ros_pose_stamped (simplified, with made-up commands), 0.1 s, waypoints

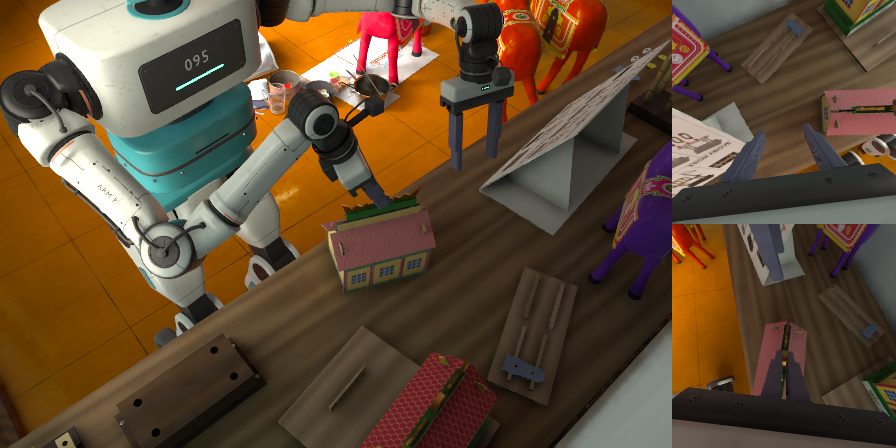R 451 141 196, 23 41 -88, 88 -48 0, 7. L 515 348 203, 25 -10 -96, -38 -93 0, 70. Base. Camera 865 -404 951, -44 45 -77, 72 70 0
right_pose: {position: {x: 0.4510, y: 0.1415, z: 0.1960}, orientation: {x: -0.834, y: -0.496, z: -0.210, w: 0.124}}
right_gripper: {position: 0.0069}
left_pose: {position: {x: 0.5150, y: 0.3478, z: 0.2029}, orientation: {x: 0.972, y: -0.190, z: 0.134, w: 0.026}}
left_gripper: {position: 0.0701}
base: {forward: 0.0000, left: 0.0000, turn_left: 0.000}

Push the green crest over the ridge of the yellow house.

right_pose: {position: {x: 0.4509, y: 0.1410, z: 0.1947}, orientation: {x: -0.834, y: -0.496, z: -0.209, w: 0.123}}
right_gripper: {position: 0.0001}
left_pose: {position: {x: 0.5149, y: 0.3476, z: 0.2023}, orientation: {x: 0.973, y: -0.187, z: 0.136, w: 0.026}}
